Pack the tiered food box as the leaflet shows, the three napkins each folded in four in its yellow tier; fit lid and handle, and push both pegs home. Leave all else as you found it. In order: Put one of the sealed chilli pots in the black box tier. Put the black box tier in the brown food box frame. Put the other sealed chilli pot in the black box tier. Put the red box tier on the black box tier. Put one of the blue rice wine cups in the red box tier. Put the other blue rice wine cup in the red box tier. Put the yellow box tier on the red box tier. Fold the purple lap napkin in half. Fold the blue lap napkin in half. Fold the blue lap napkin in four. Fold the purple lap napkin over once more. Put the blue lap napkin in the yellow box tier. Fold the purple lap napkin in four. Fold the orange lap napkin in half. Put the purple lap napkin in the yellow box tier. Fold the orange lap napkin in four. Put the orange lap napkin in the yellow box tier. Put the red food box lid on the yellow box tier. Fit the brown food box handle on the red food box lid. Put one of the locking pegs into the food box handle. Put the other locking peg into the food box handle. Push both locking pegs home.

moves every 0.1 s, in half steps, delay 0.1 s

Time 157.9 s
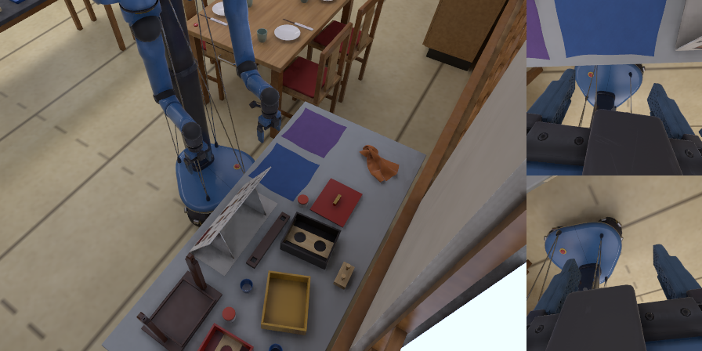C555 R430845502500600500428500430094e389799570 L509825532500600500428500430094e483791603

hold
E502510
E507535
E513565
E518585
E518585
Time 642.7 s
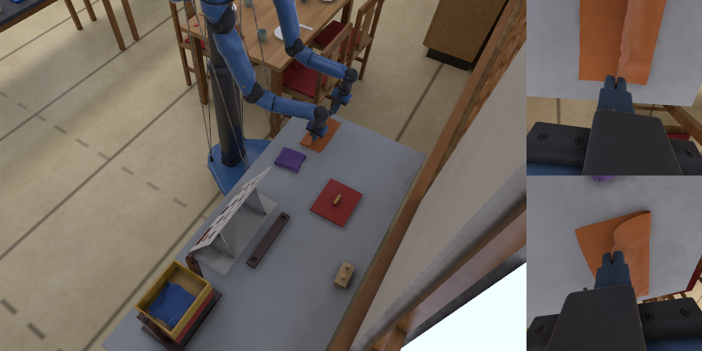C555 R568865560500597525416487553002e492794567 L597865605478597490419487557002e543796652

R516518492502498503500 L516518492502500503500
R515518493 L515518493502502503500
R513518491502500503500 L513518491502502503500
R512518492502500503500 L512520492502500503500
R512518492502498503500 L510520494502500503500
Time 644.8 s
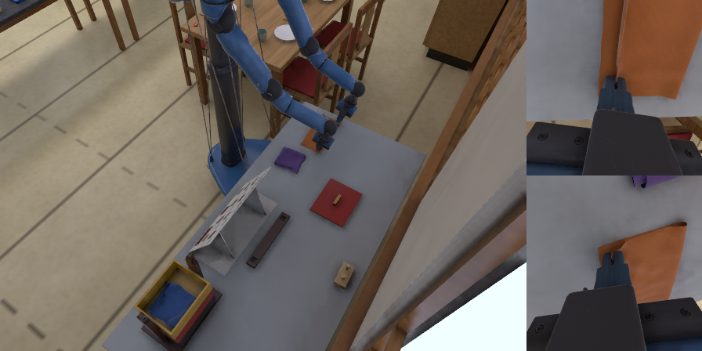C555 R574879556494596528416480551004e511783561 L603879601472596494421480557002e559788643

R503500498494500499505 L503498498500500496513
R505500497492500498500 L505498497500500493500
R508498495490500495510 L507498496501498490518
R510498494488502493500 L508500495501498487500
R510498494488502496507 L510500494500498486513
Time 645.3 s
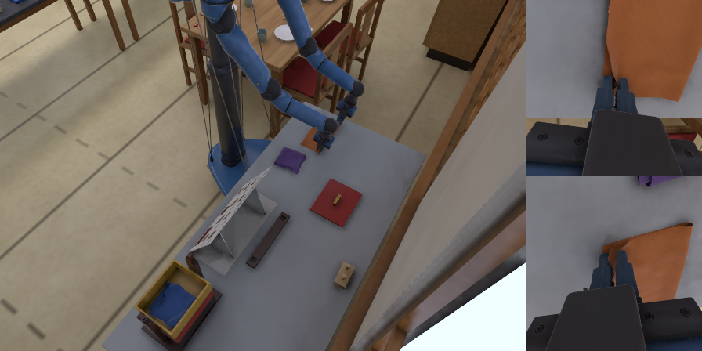C555 R576879555496597522416485552014e510784562 L605879600477597494419484557008e556789643

R510500494486502497500 L512500492500498486500
R513498491487502494503 L513498491502498485500
R512492492488502496500 L512492492501500487500
R510482494489500498503 L510484494502500489506
R505476497492500498500 L507476496502500492500
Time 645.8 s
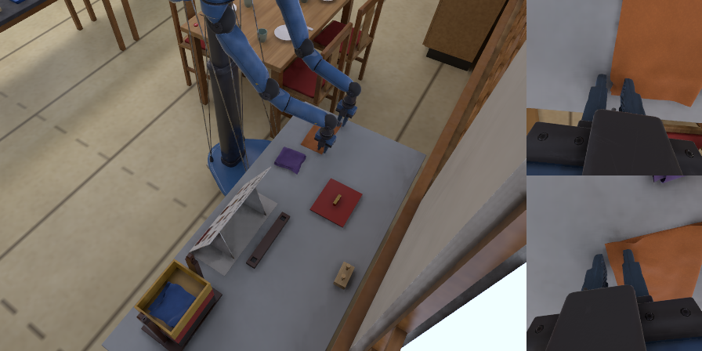C555 R579878553501599510417495555024e508786565 L608878598490599495417495556021e552791644

R503474498494500499500 L503472498501500494500
R501474497496500498500 L503474498
R502478499497500499503 L503478498501500497503
R502484499497500499500 L502482499502500496500
R503486498497500499500 L502486499501500497500
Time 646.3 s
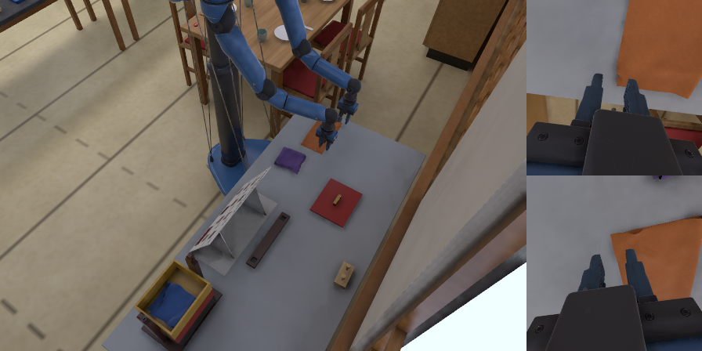C555 R580871552502600505417499555030e504788566 L609871597496600496417499556030e549792645

R500492500
hold
hold
hold
R495496496500494500500 L498498501500494500500
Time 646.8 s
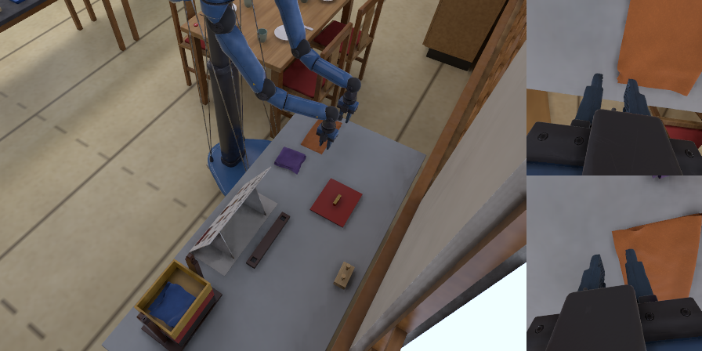C555 R580869552502600504417500555030e504788567 L610870597497600496417500555030e549793646

R490490495498488501500 L495498503502486499503
R481486493498484501500 L493498504502480499500
R479482492498480501503 L492498505500476500500
R475480490498476501500 L492498505501472502500
R474478488498472501504 L491498508503468501500
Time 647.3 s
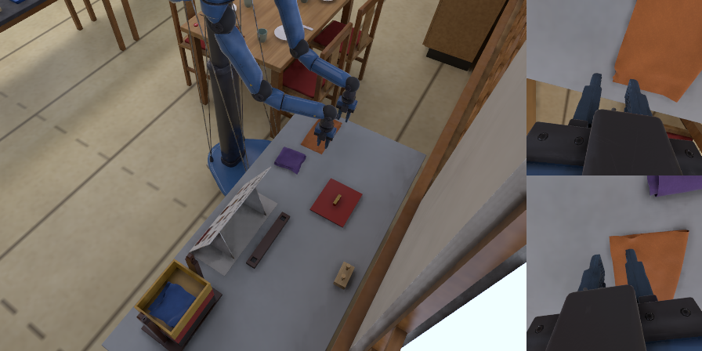C555 R576866551501600503409500542030e500790567 L608869598498600497409499541033e547793647

R474478488497472499500 L491498508502468499500
R474478488497472499500 L490498506500468500503
R473478487498472501500 L492498505501468502500
R471480485498472501500 L491498508501468502500
R471484485496472500500 L491498508502466499500
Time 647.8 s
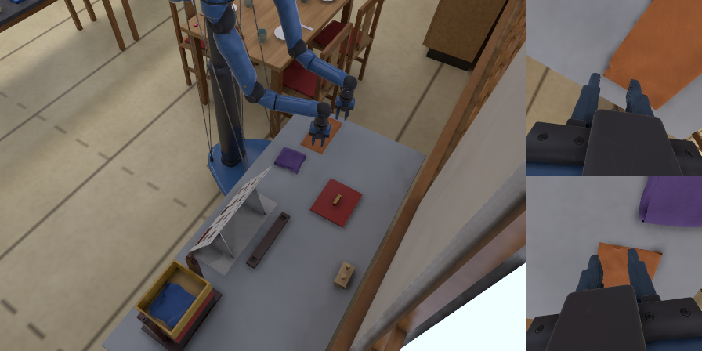C555 R569860547501600501401501516034e492794568 L606869600498600497401498510036e544795649

R470484486496472500503 L490500506502466499500
R469486484497472499500 L492500505501468502500
R469488482496472498504 L491500508501468502504
R467490481494474499500 L491500508502468499500
R467492481494474499500 L490502506502468499505
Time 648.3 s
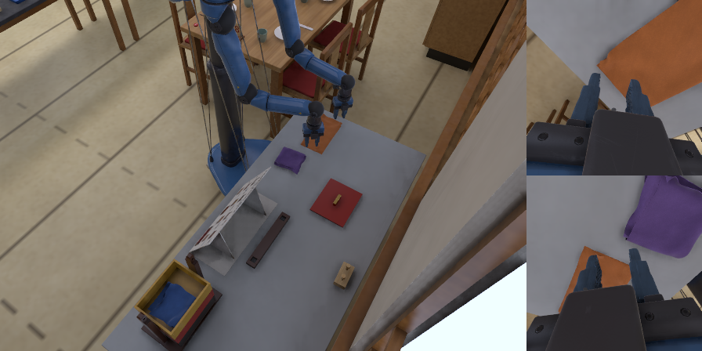C555 R559856542502600497401502487038e482797569 L603869602499600498403499475036e541796651

R467492481496472498500 L490502506501468502500
R467494481497472499500 L491504508501468502506
R467494481494472499500 L491506508500468500500
R468492480494472499503 L490508506500468500500
R465492479496474498500 L490510506500468500500
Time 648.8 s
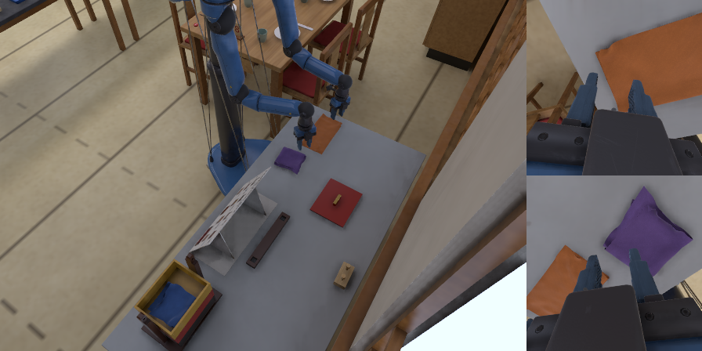C555 R551854537505600494407502463038e475798571 L601870604499600499414498449042e539796652

R465492479496474498504 L488510508500468500500
R467494481494472499500 L488510508501468502500
R467494481494472499505 L490512506501468502503
R468492480496474498500 L490516506500468500500
R468492480496474498506 L490520506498470501500
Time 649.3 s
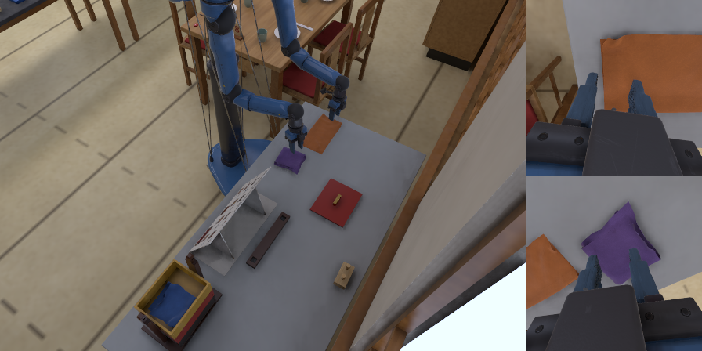C555 R541852532509599492420502440038e466799574 L598873606498600499434498425044e537797654

R467494481494472499500 L492522505498480501500
R468494483494472499500 L496522505500488500500
R470494483496476498500 L498520501
R473494484496478498500 L500516500
R478496488497482499500 L500512500
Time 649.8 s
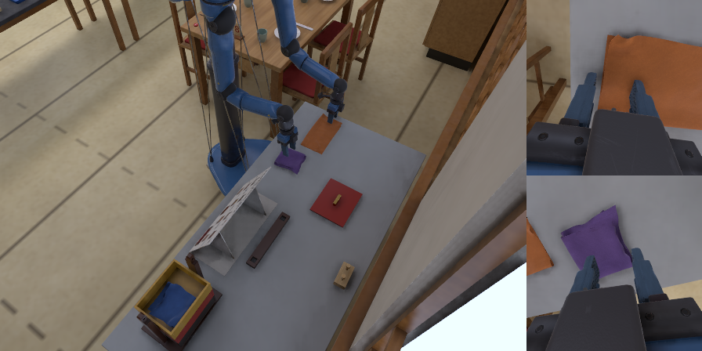C555 R532850527514599491438501422044e460799577 L596879607498600498445497416045e536797654

R485496491497488499500 L500508500
R491498494497494499500 L502504499
hold
hold
hold
L498500501
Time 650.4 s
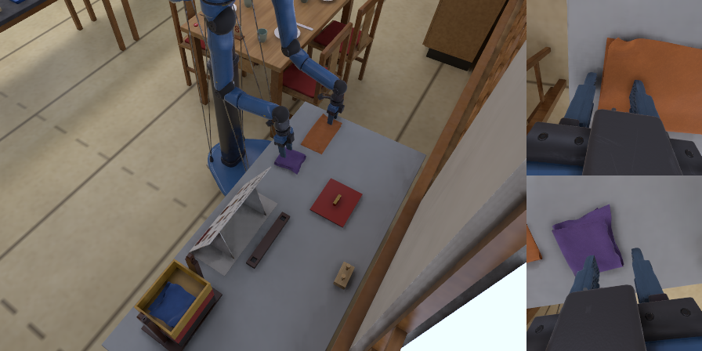C555 R530849525515598490445500417044e457799579 L597881607498600498445497416045e537797654

L498504501
L500506500
L500506500
L500506500
L500508500
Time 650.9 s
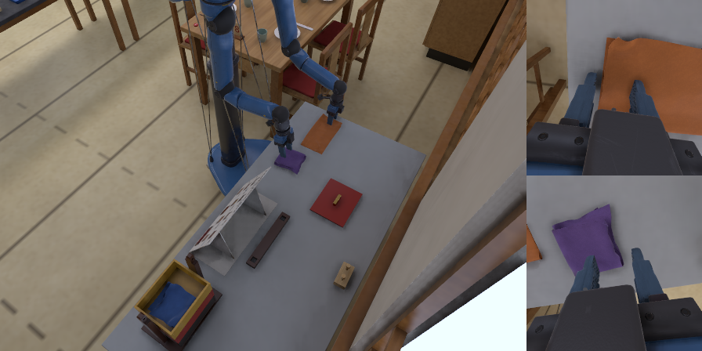C555 R529849525515598490444500417044e457799579 L596882607498600498445497416045e537797654

hold
hold
L499506498500500500495
L498506497
L497506495500500500490
L497506495
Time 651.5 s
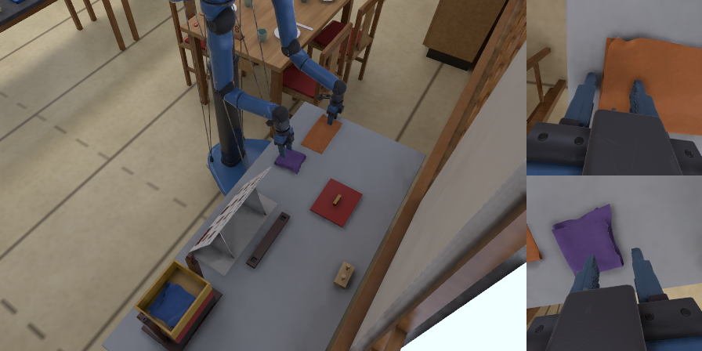C555 R530849525515598490444500417044e457799579 L596882607499600498445497416045e537797654

L497506495501500502485
L495506496
L495506496500500500495
L496506498
L496506498500500500495
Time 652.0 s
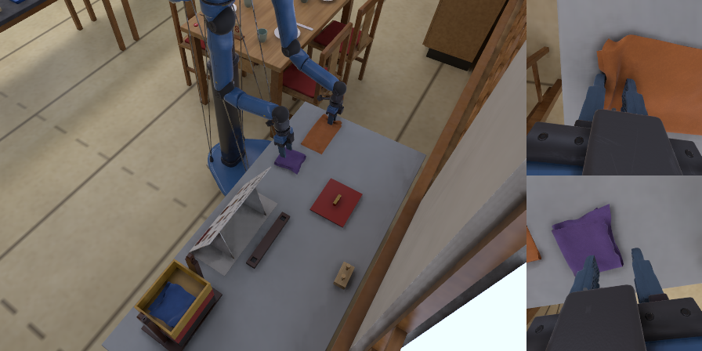C555 R529849525515598490444500417044e457799579 L596882605498600498445497416024e537797653

L495506496
L495506496502500499495
L495506496
L495506496501500502495
L495506496
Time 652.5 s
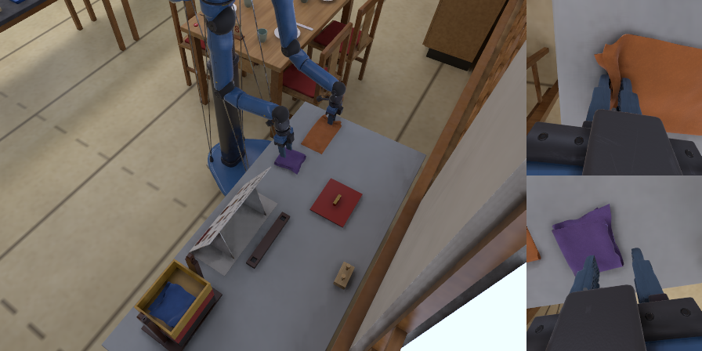C555 R529849525515598490444500417044e457799579 L595882604499600498445498416014e537797653

L495506496500500500497
L493506497
L493506497
L495506496
hold
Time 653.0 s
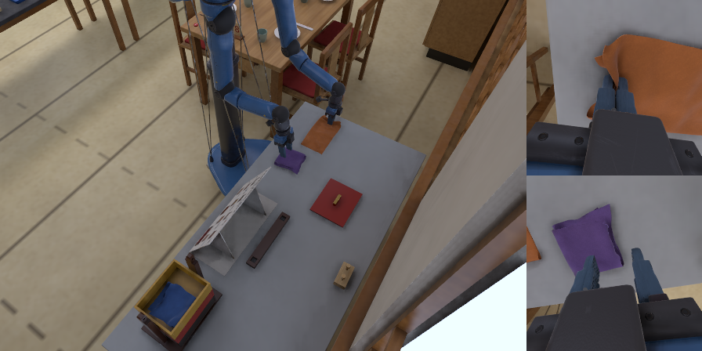C555 R530849525515598490444500417044e457799579 L594882603499600498445498416005e537797653

L497506499
hold
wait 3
L497500499
L496500498
L496498498500502500495
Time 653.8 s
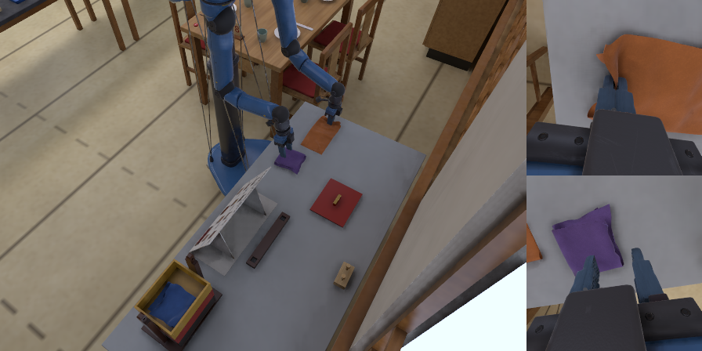C555 R530850525515598490444500417044e457799579 L593882602498600498445497416004e537797653

L497492499
L499486498502500499500
L498482497
L497478495
L497474495502502499500
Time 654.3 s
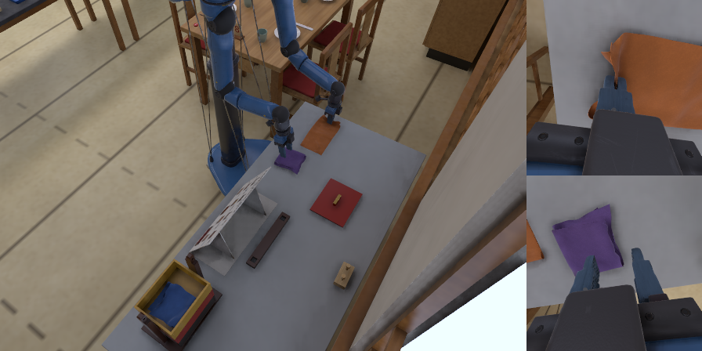C555 R530849525515598490444500417044e457799579 L593878602499600499445498417002e536797653

L496472493
L495472492502500499500
L492474488504500500500
L491476487504500500500
L490478485505500497500
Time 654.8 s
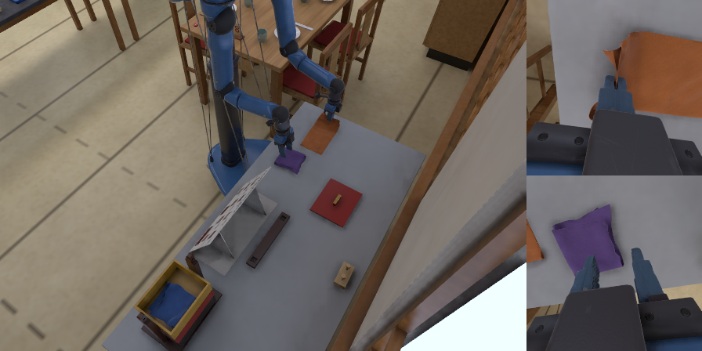C555 R530849525515598490444500417044e457799579 L591871599500600501444501417002e535797653

L489480483505500497500
L488482481505500497500
L488484481507500496500
L488484481507500496500
L488484481507500496500
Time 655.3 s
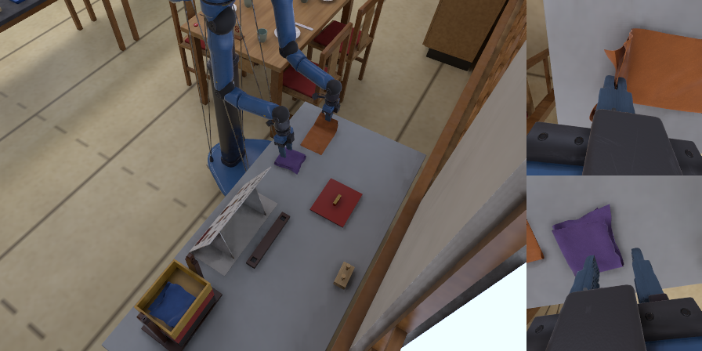C555 R530849525515598490444500417044e457799579 L588866594504600507444508417002e534797651

L489484483505500497500
L489486483505500497500
L492490488
L495492492503500498500
L497494495
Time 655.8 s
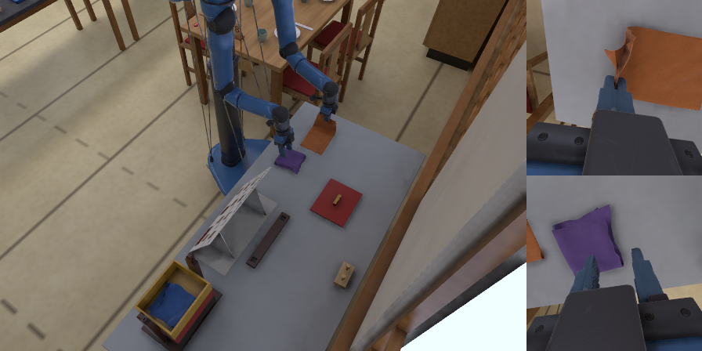C555 R530849525515598490444500417044e457799579 L585862590507599511445514418002e534796648

hold
hold
L500500500
hold
hold
L501500502
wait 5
R500498500
Re502510499 L500498500e500510500
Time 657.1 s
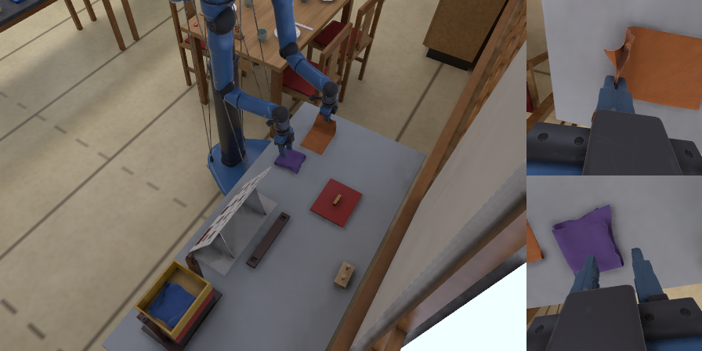C555 R530849525515598490444500417044e457799579 L585862590507599512445514418002e534796648

R500498500e503520498 Le498520501
Re505528497 Le498528501
Re505532497 Le500532500
Re507534496 Le500534500
Re507532496 Le502532499
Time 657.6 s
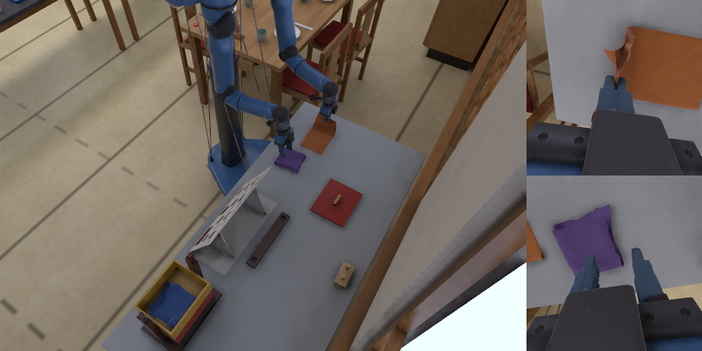C555 R530849525515598490444500417044e458807579 L585862590507599511445514418002e534804648

Re507528496 L500500500e502526499
R500500500e505520497 Le502520499
Re503510498
hold
hold
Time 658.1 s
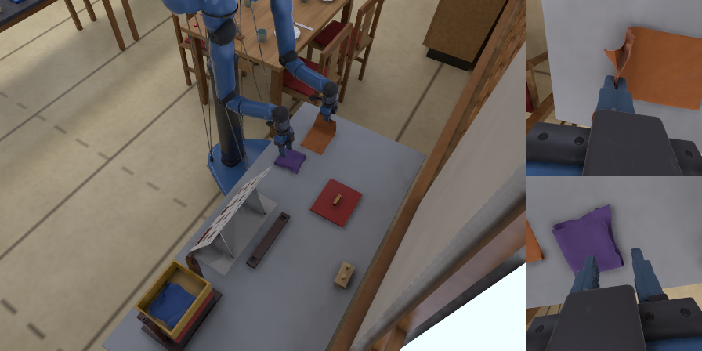C555 R530849525515598490444500417044e459811578 L585862590507599512445514418002e534809648

hold
L497502495502500499500
L494502490503500498500
L491500487505500497500
L488500484505500497500
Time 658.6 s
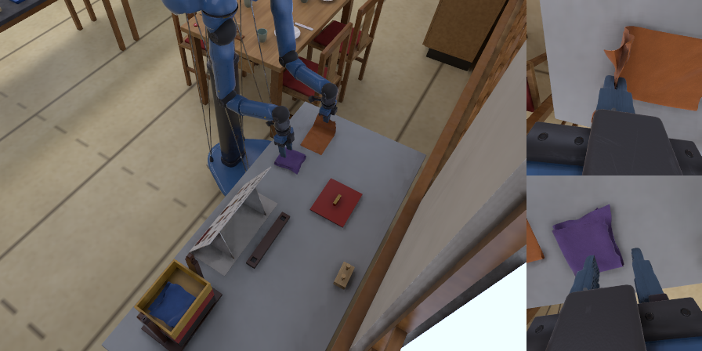C555 R530849525515598490444500417044e459811578 L584862588509599514445517418002e534808646

L484500479507500496500
L485500476507500496500
L485500476507500496500
L485502476507500496500
L485500476507500496500
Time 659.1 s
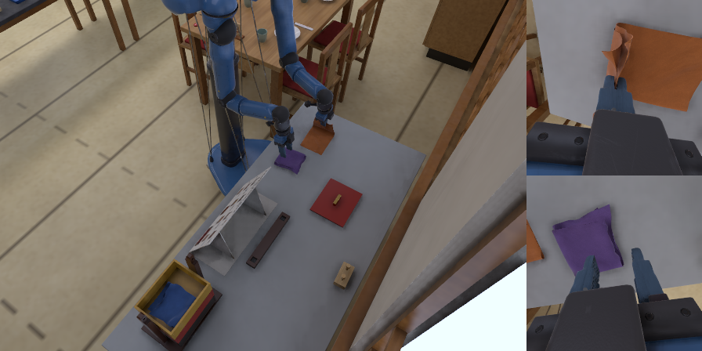C555 R530849525515598490444500417044e459811578 L580862582513597520446524419002e535807641

L485500476507500496500
L486502478507500496500
L485504476507500496500
L485508476507500496500
L488508477506500494500
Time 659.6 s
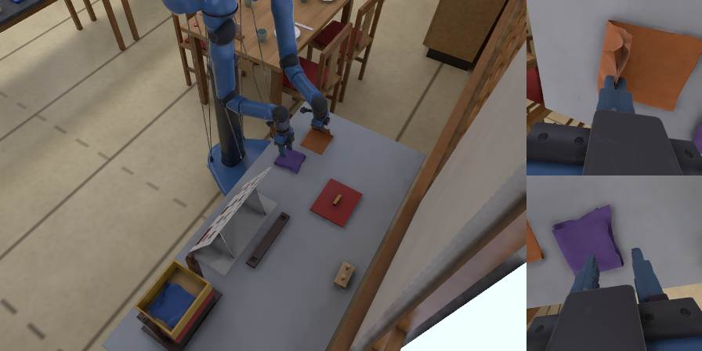C555 R530849525515598490444500417044e459811578 L576863575517595527447532421002e535804633

L487510480507500496500
L487512480507500496500
L485514481507500496500
L487514480507500496500
L487514480505500497500
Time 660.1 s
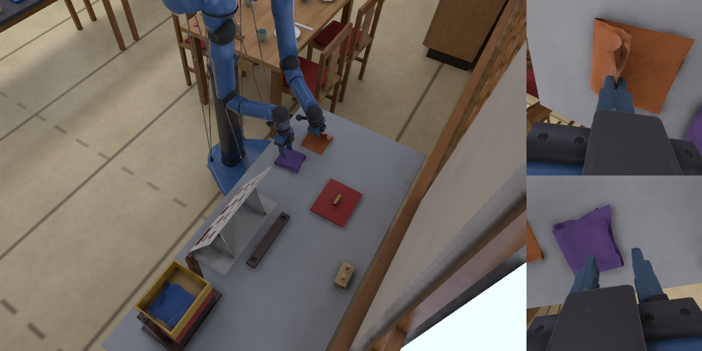C555 R530849525515598490444500417044e459811578 L572867570521592532449539423002e535802627

L487514480505500497500
L487516480505500497500
L488518481503500498500
L489520483502500499500
L489522483
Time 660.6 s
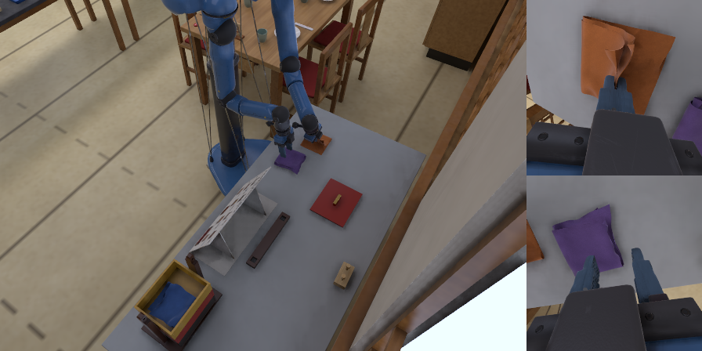C555 R530849525515598490444500417044e459811578 L569872565524590536450543425002e535797618

L489524486
L490522488
L494518490
L497514495
L499508498
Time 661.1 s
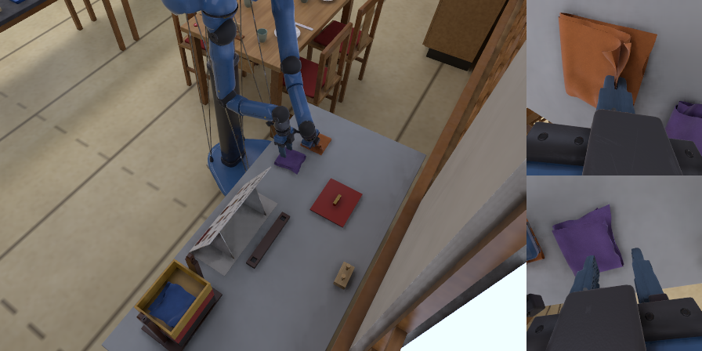C555 R530849525515598490444500417044e459811578 L566878562524590537450544425002e535791610

L500506500
hold
L500500500
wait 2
L499500498500500500510
L499500498496500500511
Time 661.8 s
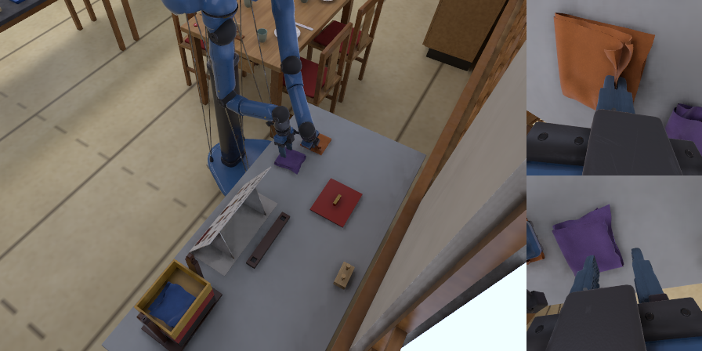C555 R530849525515598490444500417044e459811578 L566879561524590536450543425002e535790609

L498500497490500504500
L497500495487500509518
L495500492480500513500
L492500488476500515500
L490500485478500514500
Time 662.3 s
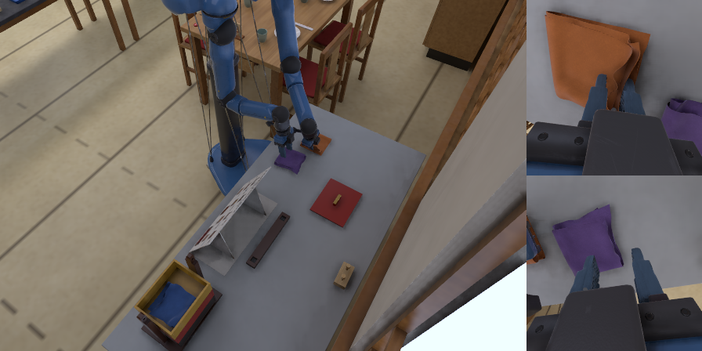C555 R530849525515598490444500417044e459811578 L566879560518595526448532421020e535796617

L488502481480500513500
L487502480483500511500
L487502480485502510500
L488500481487500509500
L489500486488500508500
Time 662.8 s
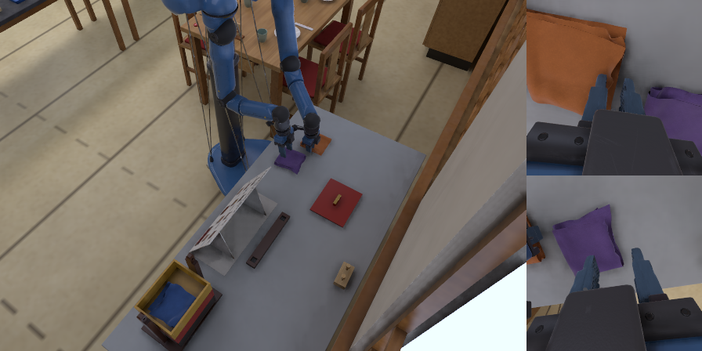C555 R530849525515598490444500417044e459811578 L562879555506599509445511417020e535799623

L491500487490500506500
L494500490492500505500
L497500495
hold
hold
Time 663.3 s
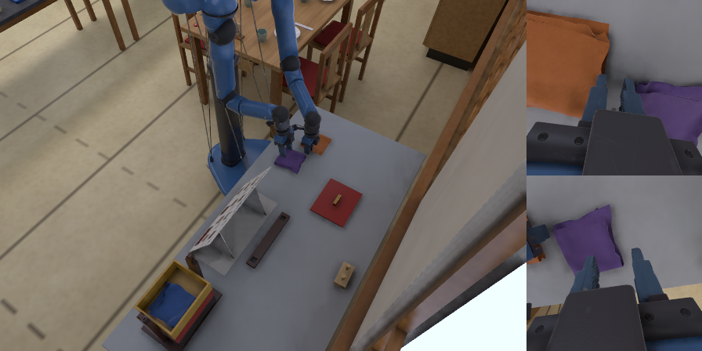C555 R530849525515598490444500417044e459811578 L560879552501600501445501417020e535800625

L500494500500500500503
L500488500
L500482500
L498478501498500501505
L499474503
L502472503501500502503
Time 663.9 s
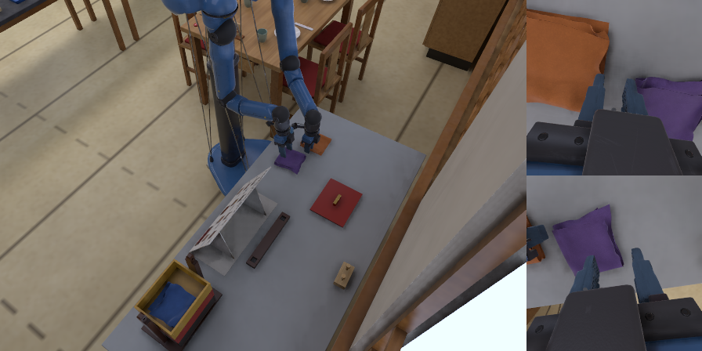C555 R530849525515598490444500417044e459811578 L560875552500600500445500417025e535801627

L506472510
L513472520500500500503
L518472529
L522474534500500500503
L524474537
